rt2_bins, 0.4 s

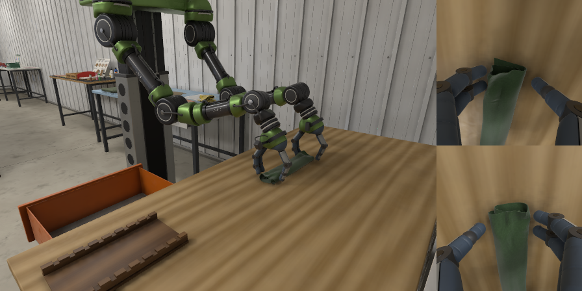R 722 -77 889, -1 0 -100, -100 0 1, 66, tips 0 -42 146, 12 41 147, -12 40 147. L 734 161 888, -2 0 -100, 100 7 -2, 61, tips 0 40 146, 12 -39 146, -12 -38 146. Base. Camera 1158 -790 1279, -65 68 -34, 73 68 -1

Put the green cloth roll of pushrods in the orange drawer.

0 128 128 121 128 128 128 122 128 128 128 128 128 128 128 128 128 128 128 121 128 128 128 130 128 128 128 128 128 128 128 128 128 128 128 128
